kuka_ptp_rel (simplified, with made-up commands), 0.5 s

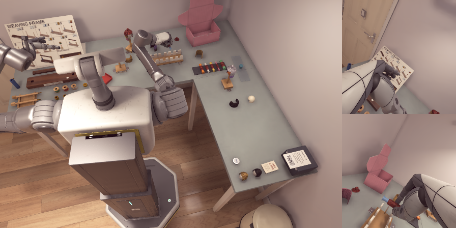R joints 46 5 -18 64 -42 -102 89, 761 -275 947, 24 -37 -90, 23 -88 42, 4, tips 16 34 135, 17 60 135, 7 49 68, -11 46 60. L joints 8 74 22 132 -122 71 -62, 542 340 1197, 66 -62 -43, -63 -76 14, 104, tips 9 10 133, 25 -112 135, 6 -113 135, -11 -113 131. Torso joints 740. Base. Camera -411 -188 1954, 53 -4 -85, -9 -100 -1

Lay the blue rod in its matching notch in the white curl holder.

R: PTP_REL {A1 1.74, A2 -2.50, A3 0.24, A4 -13.96, A5 0.43, A6 3.92, A7 10.12}
R: GRIP(0.0)
L: PTP_REL {A1 -0.02, A2 0.00, A3 0.02, A4 0.05, A5 -0.02, A6 0.02, A7 0.03}
